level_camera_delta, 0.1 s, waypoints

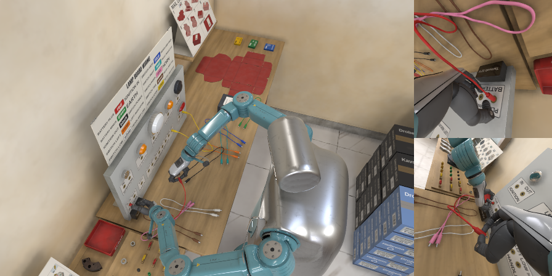R -125 1188 739, 0 100 0, -88 0 -48, 0, tips 18 36 105, 19 56 107, 7 45 63. L -321 1223 635, -94 5 34, -28 -71 -65, 13, tips 18 -27 106, 17 -66 108, 7 -43 74. Base. Camera 1329, 0 77 64, 100 0 0

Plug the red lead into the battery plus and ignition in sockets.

R500500500t502513494i503487491m500500500 L521491499500500500501t500500500i500501500m500500500 B500499500
